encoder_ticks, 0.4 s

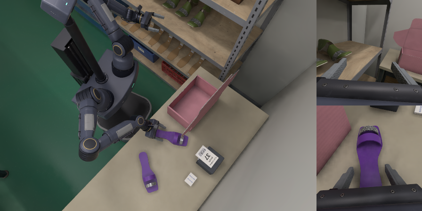R joints 42 57 51 123 43 -46 88, 512 -158 28, 65 15 -74, 22 -97 0, 76. L joints -3 -41 -98 133 63 58 29, 186 480 217, 98 16 -7, 16 -99 2, 110. Torso joints 540. Base. Camera 665 -431 1329, -19 31 -93, 90 44 -3
2530,2697,2623,3451,2539,1520,3048,76,2017,1585,936,3560,2760,2712,2375,110,540,0,0,2048

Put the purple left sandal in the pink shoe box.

2528,2715,2614,3442,2520,1516,3052,36,2017,1585,936,3560,2760,2711,2374,110,540,0,0,2048
